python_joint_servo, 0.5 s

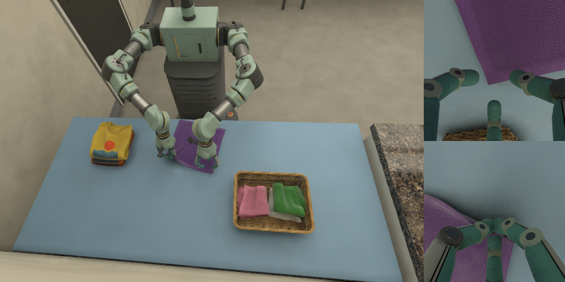R joints 107 11 -128 78 -95 63 -15, 621 -69 842, 24 1 -97, -48 -87 -12, 0, tips 0 -7 147, 5 1 147, -9 6 148. L joints 102 17 -118 69 -101 76 -151, 655 129 857, 21 1 -98, -98 -2 -21, 41, tips 0 29 146, 25 -15 146, -25 -14 146. Torso joints 280. Base. Camera 1082 250 1835, -49 -10 -87, -9 99 -7
right.servo_j([1.868, 0.188, -2.230, 1.365, -1.652, 1.104, -0.267])
right.gripper.move(0.000)
right.move_thumb(0.000, -0.007, 0.147)
right.move_index(0.005, 0.001, 0.147)
right.move_middle(-0.009, 0.006, 0.148)
left.servo_j([1.785, 0.292, -2.066, 1.196, -1.758, 1.326, -2.629])
left.gripper.move(0.041)
left.move_thumb(0.000, 0.029, 0.146)
left.move_index(0.025, -0.015, 0.146)
left.move_middle(-0.025, -0.014, 0.146)
torso.move(0.280)
base.move(0.000, 0.000, 0.000)

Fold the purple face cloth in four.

right.gripper.move(0.052)
right.move_thumb(0.000, 0.026, 0.122)
right.move_index(-0.034, -0.020, 0.106)
right.move_middle(0.033, -0.019, 0.106)
left.servo_j([1.766, 0.263, -2.049, 1.106, -1.732, 1.387, -2.332])
left.move_middle(-0.025, -0.015, 0.146)
